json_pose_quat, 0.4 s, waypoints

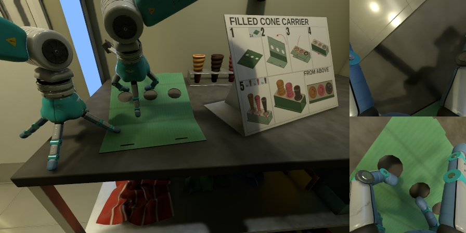R 587 -168 72, 47 -18 -87, -37 -93 -1, 44, tips 0 -30 112, 89 0 115, 0 28 111, -89 0 114. L 538 24 -6, 5 7 -100, 94 -35 2, 126, tips 0 105 99, 104 0 100, 0 -104 100, -106 0 98. Base. Head -30 32. Camera 152 -45 244, 74 -43 -52, -51 -86 0
{"right": {"position": [0.587, -0.168, 0.072], "rotation": [0.046, 0.949, -0.181, 0.255], "gripper": 0.044, "thumb": [0.000, -0.030, 0.112], "index": [0.089, 0.000, 0.115], "middle": [0.000, 0.028, 0.111], "ring": [-0.089, 0.000, 0.114]}, "left": {"position": [0.538, 0.024, -0.006], "rotation": [0.014, -0.821, -0.570, -0.038], "gripper": 0.126, "thumb": [0.000, 0.105, 0.099], "index": [0.104, 0.000, 0.100], "middle": [0.000, -0.104, 0.100], "ring": [-0.106, 0.000, 0.098]}, "base": [0.000, 0.000, 0.000], "head": [-0.532, 0.551]}

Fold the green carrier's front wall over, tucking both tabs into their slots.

{"right": {"position": [0.601, -0.188, 0.097], "rotation": [0.025, 0.929, -0.317, 0.190], "gripper": 0.049, "thumb": [0.000, -0.031, 0.111], "index": [0.097, 0.000, 0.107], "middle": [0.000, 0.031, 0.111], "ring": [-0.096, 0.000, 0.109]}, "left": {"position": [0.536, 0.030, -0.022], "rotation": [0.050, -0.818, -0.569, -0.075], "index": [0.106, 0.000, 0.099], "middle": [0.000, -0.106, 0.099], "ring": [-0.098, 0.000, 0.107]}, "base": [0.000, 0.000, 0.001], "head": [-0.530, 0.550]}
